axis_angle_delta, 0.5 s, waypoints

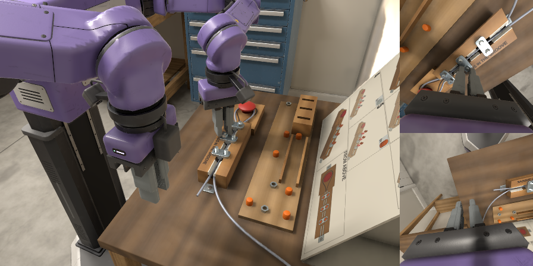R 418 -276 143, 0 0 -100, 1 100 0, 18. L 419 2 60, 0 0 -100, -77 -64 0, 12. Base. Camera 623 -520 472, -36 71 -60, 91 42 -5

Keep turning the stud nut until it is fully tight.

right position: 0.0 0.0 0.0
left position: -0.3 -0.5 -0.1; rotation: 0.00 0.00 1.00 33.5; gripper: 2.7
base: 0.0 0.0 -0.1
